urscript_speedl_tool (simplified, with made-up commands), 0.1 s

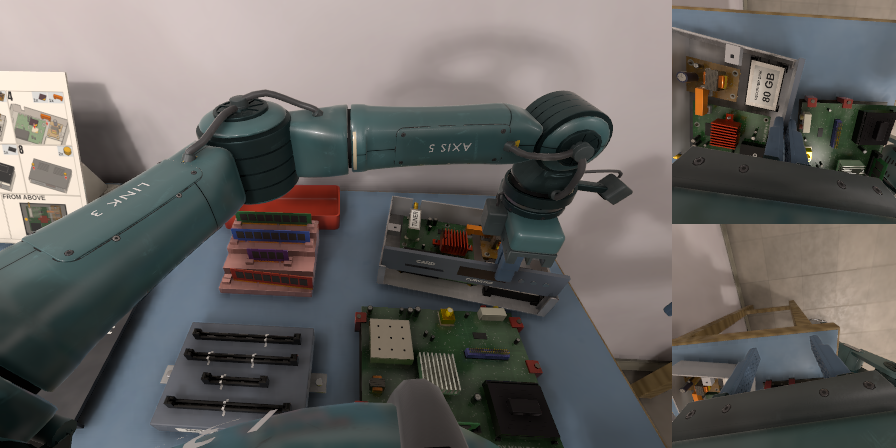R 410 324 155, 0 100 1, 6 1 -100, 70. L 238 349 272, 10 99 -3, -24 0 -97, 5. Base. Camera 436, 0 69 72, 100 0 0

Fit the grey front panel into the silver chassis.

right: speedl(in_tool([0.000, 0.000, 0.000, 0.00, 0.00, 0.00]), a=5)
right: rq_move(92)
left: speedl(in_tool([-0.003, 0.000, 0.011, 0.00, 0.00, 0.00]), a=5)
left: rq_move(255)
set_base([0.000, 0.000, 0.00])
